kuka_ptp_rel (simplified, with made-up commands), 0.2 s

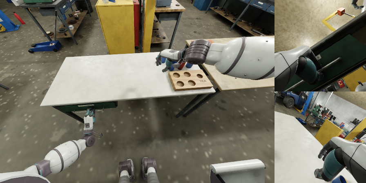R joints 107 70 -98 126 44 -42 51, 656 -220 1007, 20 9 -98, 89 41 21, 41, tips 21 27 153, 30 88 154, 6 89 154. L joints 20 48 -58 81 72 78 -26, 533 362 658, 96 -1 -27, -27 0 -96, 0, tips 19 -46 152, 29 -57 152, 7 -58 150. Torso joints 491. Base. Camera 178 -6 1444, 55 -5 -83, -9 -100 0

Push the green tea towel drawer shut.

R: GRIP(40.5)
L: PTP_REL {A1 0.32, A2 -0.19, A3 0.12, A4 -0.31, A5 -0.02, A6 -0.32, A7 0.15}
